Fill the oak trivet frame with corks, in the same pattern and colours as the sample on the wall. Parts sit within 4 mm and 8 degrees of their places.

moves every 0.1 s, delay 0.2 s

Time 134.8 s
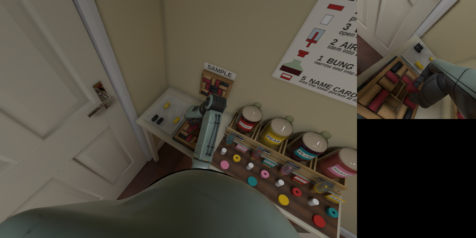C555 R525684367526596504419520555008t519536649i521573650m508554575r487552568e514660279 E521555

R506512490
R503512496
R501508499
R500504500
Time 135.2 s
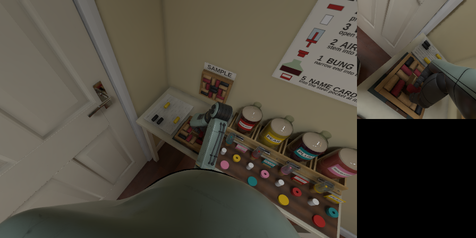C555 R531688358529596501419523554008t519536649i521573650m508554575r487552568e514662273 E521555

hold
hold
hold
hold
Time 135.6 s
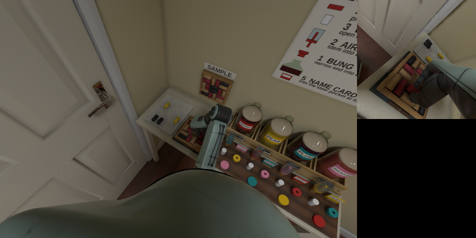C555 R531690357529596501419524554008t519536649i521573650m508554575r487552568e513663272 E521555

hold
R500501501t501506499i501495499
R500502501t500501500i500499500
Rt500499500i500501500
hold
Rt500499500i500501500
Rt500499500i500501500
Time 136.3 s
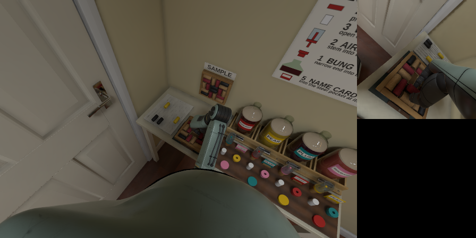C555 R531690358529596501420524554009t519535649i521574651m508554575r487552568e513663272 E521555

Rt500496500i499504500
Rt500495499i499505499m500499505r500498504
Rt500497499r500499506
Rt500501500i500502500m500499509r500499506
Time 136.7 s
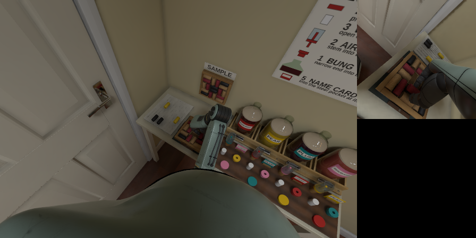C555 R531691358529596501420524554012t519534649i521576651m508554575r487552568e513663272 E521555

Rt500503500i500498500m500500511r500498509
R500498500t500502500i500499500
R500494500t501506499i501494499m500500503r500499503
R496490502t501508498i501492498m500500496r500500497
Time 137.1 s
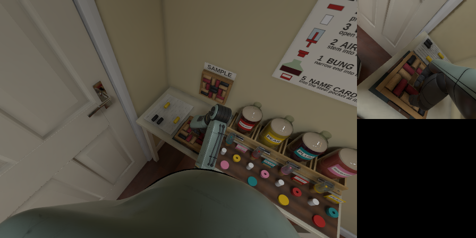C555 R531691358529596501420524554015t519532649i520580650m508552585r487550575e513663272 E521555

R490488504501500501500t500500501i500499500m499500501r500500501
R477488510502500503500t500498500i500501500r500500502
R463489516503500505500t500501500i500499500m500500502r500500501
R456493519504500505500t499500500i500502500m500500501r500500501
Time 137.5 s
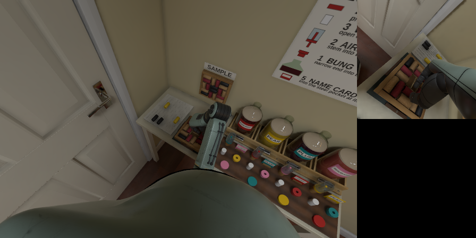C555 R529687358528596501419523554005t520538648i521573649m508552586r487548577e513662273 E521555

R453498520504500506500t500500501
R452500520504500506500i499503501
R453500520504500506500t500499500
R453500520505500507500
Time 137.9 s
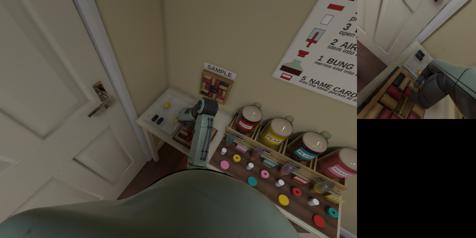C555 R510684367521598506418515556009t519536648i521576649m508552589r487548580e510662276 E521555

R453501520505500507500
R454503519505500506500
R457506518504500506500
R464509515504500505500
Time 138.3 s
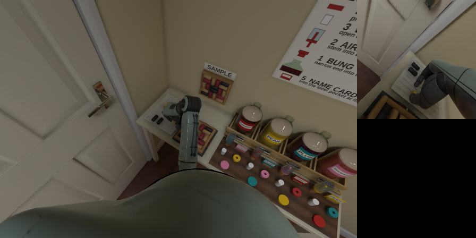C555 R489684376513598512417504556010t520535649i520577650m508552590r487548580e505661278 E521555

R473511512504500504500
R484509507503500503500
R493505503
R498502501
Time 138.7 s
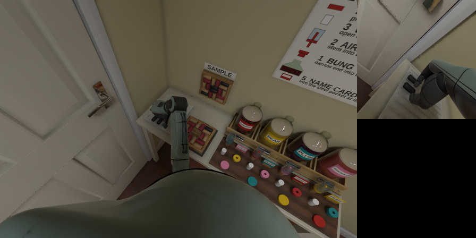C555 R473687383507598516417496556011t519535648i520577650m508552590r487548580e501661280 E521555

R499501500500500501500
R500500500
hold
hold
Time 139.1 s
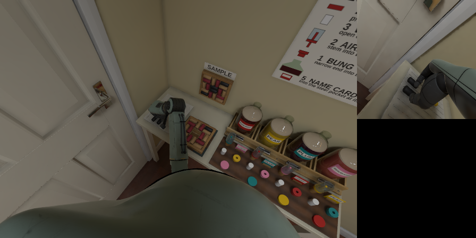C555 R471689384505598517418494556011t519535648i520577650m508552590r487548580e501661280 E521555

R500507500
R500513500
R500514500
R500510500
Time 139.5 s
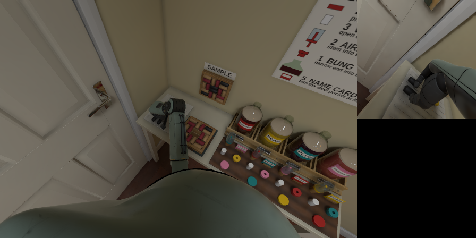C555 R471691384505598517418494556011t519535648i520577650m508552590r487548580e501661279 E521555

R500506500
hold
hold
Rt500501500i500498500
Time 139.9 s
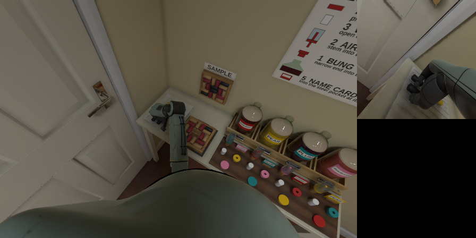C555 R471695384505598517418494556010t519535648i521577650m508552590r487548580e501661278 E521555

R500501500t500505500i501494500
hold
Rt500501500i500498500
Rt500504499i500495498m500500499r500500499
R500500500t501507498i501492497m500499496r500500496
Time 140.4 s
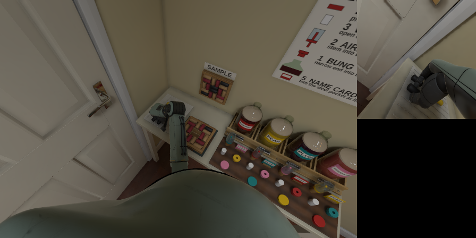C555 R471695384505598517418494556008t519537649i521574651m508552590r487548580e501661278 E521555

R501496500
R501490499t501509498i501492498m500500496r500500496
R503483499501503500500m500500496r500500497
R508480497501507500500m500500496r500500497
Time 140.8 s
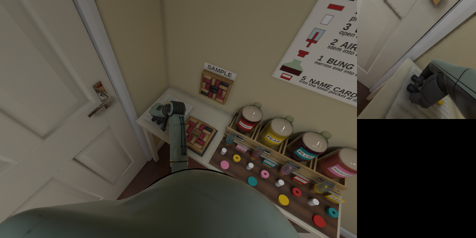C555 R471694384505598517418494556007t519537649i521573650m508552587r487548577e501661278 E521555

R518481493502515501500m500500496r500500497
R528484490503523501500m500500496r500501497
R533491488503527500500
R534497488503529500500m500500496r500501497
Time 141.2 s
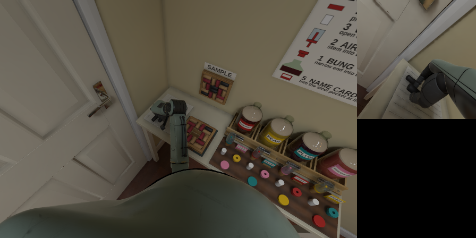C555 R475686382506598519425492566007t519537649i521573650m508552582r487548573e501662275 E521555

R534500489504530500500
R534501488504529500500m500501497r500501497
R534501488504529500500
R535500488504530499500
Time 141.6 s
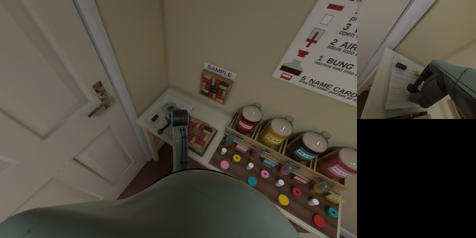C555 R490684377513597519460488591007t519537649i521573650m508552578r487549570e502666262 E521555

R535500488504530499500m500501499r500502499
R534500489504529500500
R534501489503529500500
R533501489503528499500
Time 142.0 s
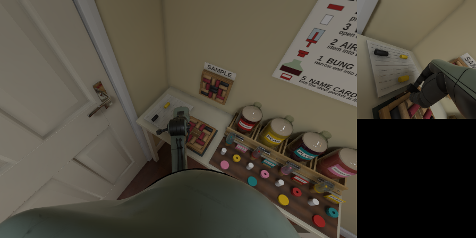C555 R506684372520596517503482598007t519537649i521573650m508553576r487551568e502667253 E521555

R529503491503525499500
R524506492502521499500
R516509495501514499500
R509512498500508499500
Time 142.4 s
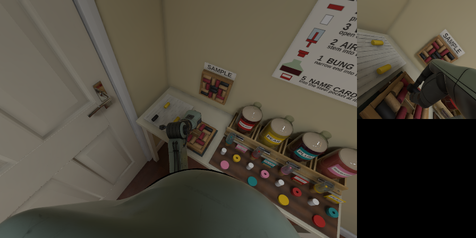C555 R520684367525596513542477588008t519537649i521573650m508554576r487552567e502667251 E521555

R504512499
R501510499
R500507499
R500504500
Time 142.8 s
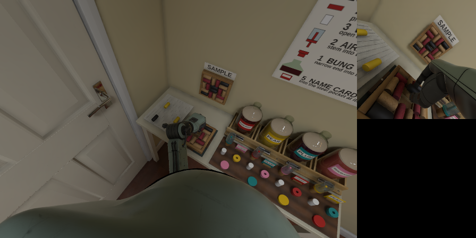C555 R525689365527596510554476581008t519537649i521573650m508554576r487552567e502667251 E521555

hold
hold
hold
hold
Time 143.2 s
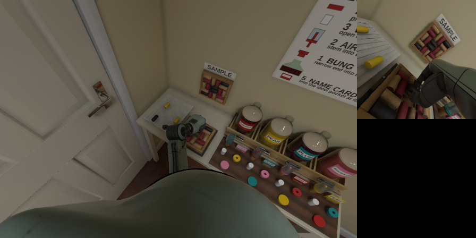C555 R525691365528596510554476581008t519537649i521573650m508554576r487552567e502667250 E521555

hold
R500501500t501504499i501496499
R500502500t501500500i500499500
R500502499t500499500i500501500
hold
Rt500499500i500501500
Rt500499500i500501500
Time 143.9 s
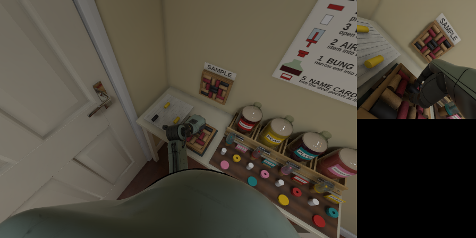C555 R525691365528596510554476581010t520535649i521575651m508554576r487552567e502667250 E521555

Rt500496500i499504500
Ri499505500
Rt500498500
Rm500500502r500499503
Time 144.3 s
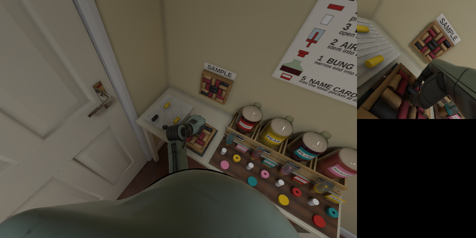C555 R525691365528596510554476581013t520533649i521577650m508554576r487552567e502667250 E521555

Rt500504500i500497500m500499514r500496513
R500497500t500506499i501494499m500498513r500497511
R499493501t500503500i501497500m500499511r500498509
R496489502500497500500i500499500m500500503
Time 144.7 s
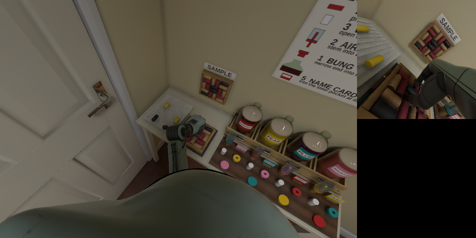C555 R525691365528596510554476581013t520534649i520579651m508552583r487549575e502667250 E521555

R491486504499493500500r500500501
R478487508497485500500
R466489513496476500500
R460494515495471499500
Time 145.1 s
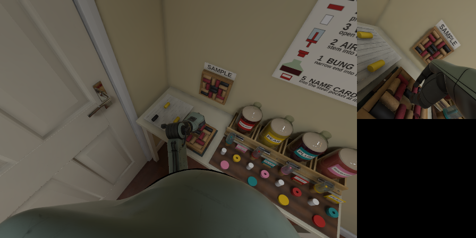C555 R522686366527596511547477585010t519535649i521577650m508552589r487548580e502667251 E521555

R458497516495470499500
R458499517495469500500
R458500517495469500500
R458500516495469500500
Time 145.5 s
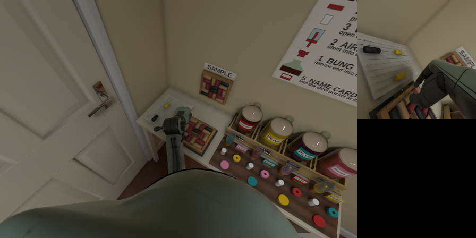C555 R504684373524596514507484598010t519535649i521577650m508552589r487548580e502667255 E521555

R458500517495469501500
R458500517495469501500
R458501517495469500500
R459503517495471500500
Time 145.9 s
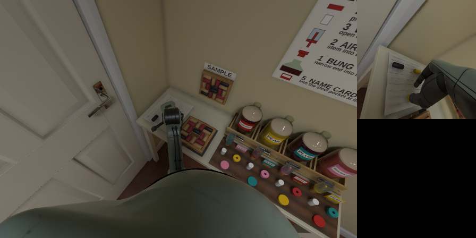C555 R485684381517597516461492592010t519535649i521577650m508552589r487548580e500665266 E521555

R462506515495473501500
R469509512496477501500
R477510509497483501500
R486507506498490501500
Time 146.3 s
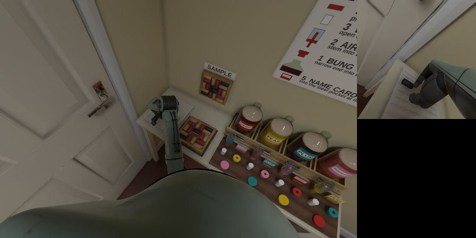C555 R468686387512598515426499567010t519535649i521577650m508552589r487548580e498660281 E521555

R493504503499495500500
hold
hold
R500500500500500501500
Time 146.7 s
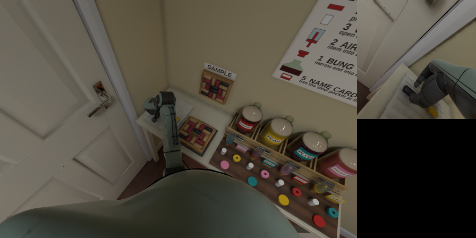C555 R462689390510599514418501557010t519535649i521577650m508552589r487548580e496657288 E521555

hold
hold
hold
R500507500
R500514500
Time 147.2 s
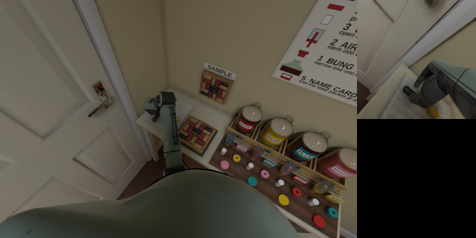C555 R462689390509599514418500557010t519535649i521577650m508552589r487548580e496657288 E521555

R500514499
R500510499
R500505500
hold
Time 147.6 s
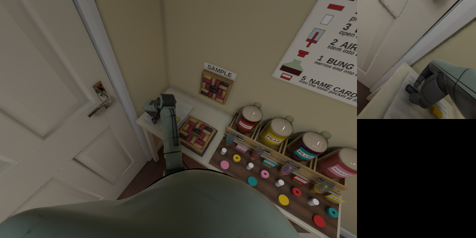C555 R462693390509599514418500557010t519535649i521577650m508552589r487548580e497658286 E521555

hold
R500501500t500503500i500497500
Rt500506500i501494500
Rt500505499i501495499r500500499
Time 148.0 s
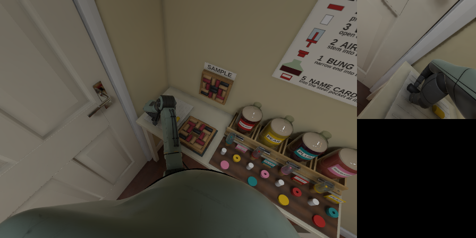C555 R462695390509599514418500557010t519535649i521577650m508552589r487548580e497658286 E521555

Rt500508497i501492497m500500497r500500496
Rt501508497i501492497m500500496
Rt501510498i501491498r500500496
R500495500m500500496r500500497
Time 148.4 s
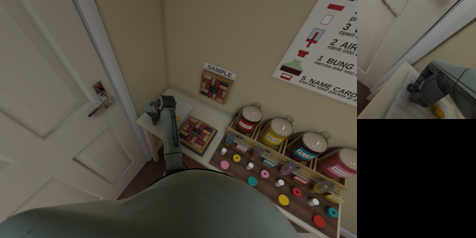C555 R462695390509599514418500557007t519537649i521574650m508552589r487548578e497658286 E521555

R501490500m500500496r500500497
R504484498500503500500m500500496r500500497
R509480495500507500500m500500496r500501497
R521481490501516500500
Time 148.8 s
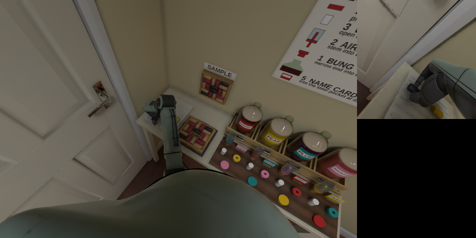C555 R462693390509599514418500557006t519538649i521574651m508552583r487548574e497658286 E521555

R532483485501524500500m500500496r500501497
R537491481501528500500
R539497480501530500500
R540501481501530499500m500501498r500501498
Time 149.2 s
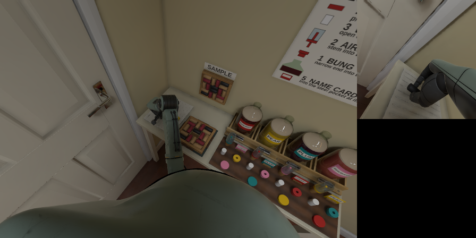C555 R471685385512598513433499574006t519538649i521574651m508552579r487550571e498660280 E521555

R540501481501530499500
R540500481501531499500
R540500481501531499500
R539501481501530499500
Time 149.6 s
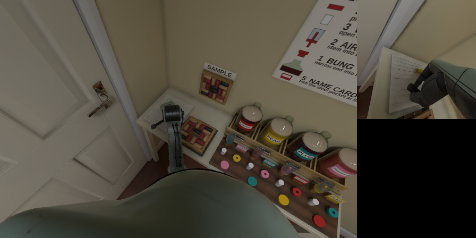C555 R489684377516598508472497596007t519538649i521574651m509553576r487550568e500665267 E521555

R540501481501530499500
R539501481501530499500
R537502482501528499500
R531505486501524499500
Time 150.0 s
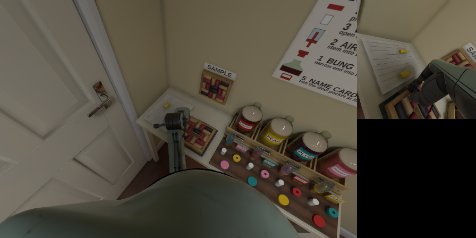C555 R506684368518598502518495598007t519538649i521574651m509553576r487551568e501666259 E521555

R524508489500518499500
R515510493500511499500
R507510496500506499500
R503507498
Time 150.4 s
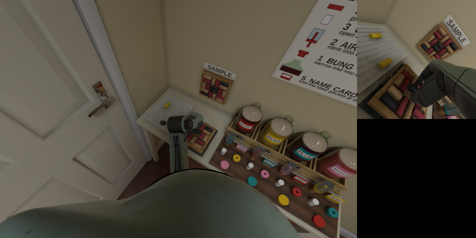C555 R520686361518598498551493586007t519538649i521574651m509553576r487551568e502666256 E521555

R501504500
hold
hold
hold
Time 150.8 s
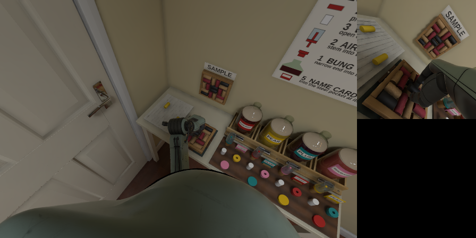C555 R522689360518598497556493583007t519538649i521574651m509553576r487551568e502667255 E521555

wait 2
R499501500t501505499i501495499
Rt500501500i500499500
Rt500499500i500501500
hold
R500501500t500499500i500501500
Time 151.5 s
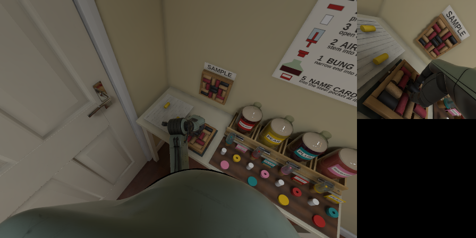C555 R522689360518598497556492583008t519538649i521575651m509553576r487551568e502667255 E521555

Rt500499500i500501500
Rt500495500i499506500m500500501r500500501
Rt500495499i499506499m500498504r500498506
Rt500498499m500499508r500499506
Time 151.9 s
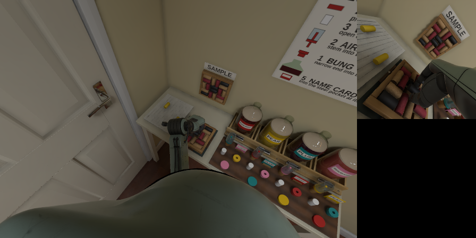C555 R522689360518598497555492583010t519536649i521576651m509553576r487551568e502667255 E521555

Rm500499506r500499507
R500500500t501500500i499504500r500499507
R500495500t500496500i499504500m499500503
R500488500t500492500i499506500
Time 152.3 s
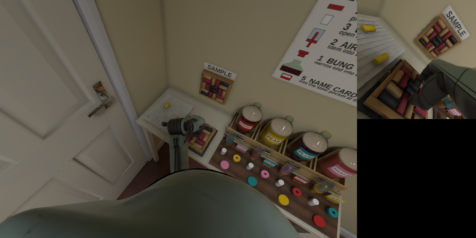C555 R522689360518598497555492583015t519532649i520581650m509552583r487549574e502667255 E521555

R500479498t500489500i500508500m500500503
R499473496t500491500i500507500m500500503r500500501
R497470490
R494470484t500497500m500501503
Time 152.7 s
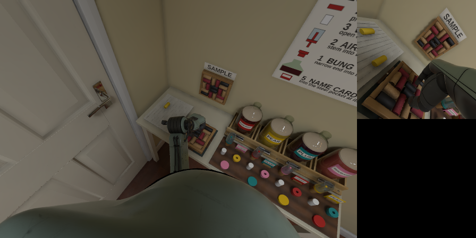C555 R522684360518598497555492583025t519526649i519588650m508552586r487548579e502666256 E521555

R493470481
R494470480
R495471483
R496472487
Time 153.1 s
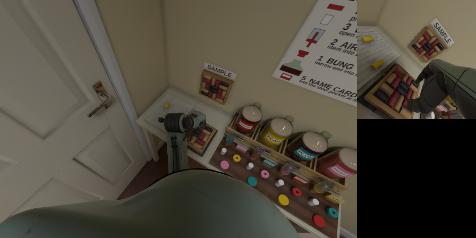C555 R519671353518598497555492583034t519520649i520592650m508552589r487548580e502666258 E521555

R498479493
R499488497
R499495499
hold
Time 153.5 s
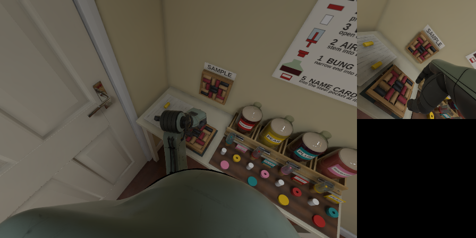C555 R518659348518598497555492583034t519520649i520592650m508553589r487548580e501666261 E521555

R500500500
hold
hold
hold
